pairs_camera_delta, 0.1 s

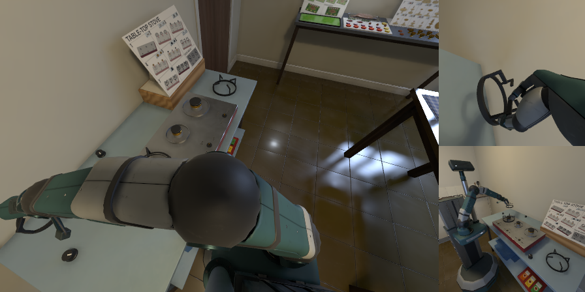R -507 168 454, -35 21 91, -92 8 -37, 20, tips 15 23 124, 16 71 125, 7 45 63. Base. Camera 658, 0 -54 -84

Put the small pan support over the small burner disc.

position x=+37 y=-30 z=+13 rotation rx=-0.5 ry=+2.3 rz=+2.7 grip=-15 thumb thumb_x=+1 thumb_y=+12 thumb_z=-2 index index_x=+1 index_y=-11 index_z=-2 middle middle_x=+0 middle_y=+0 middle_z=+0 | base forward=+0 left=+0 turn_left=+0.0
